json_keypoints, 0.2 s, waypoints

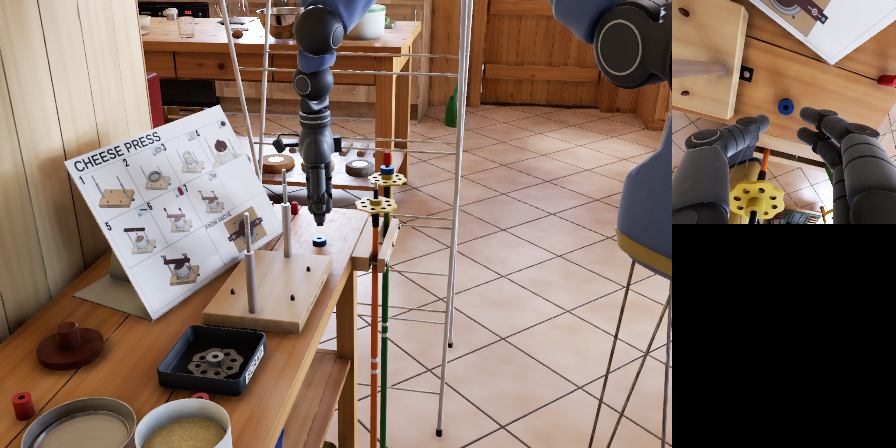R 461 -655 81, -2 1 -100, -45 -90 0, 38, tips 0 -31 176, 15 30 178, -15 29 178. Base. Camera 1031 536 630, -42 -82 -40, -89 46 -1
{"arm": {"points": [463.4, -655.8, 201.1, 473.6, -628.7, 81.2, 447.8, -680.4, 81.2], "thumb": [0.0, -30.8, 176.4], "index": [15.2, 29.7, 178.3], "middle": [-15.2, 29.4, 178.3]}, "base": [0.0, 0.0, 0.000]}

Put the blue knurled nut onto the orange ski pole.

{"arm": {"points": [465.2, -657.3, 176.2, 476.2, -630.5, 56.2, 450.5, -682.1, 56.2], "thumb": [0.0, -30.9, 176.4], "index": [15.2, 30.0, 178.0], "middle": [-15.2, 29.6, 177.8]}, "base": [0.0, 0.2, 0.000]}
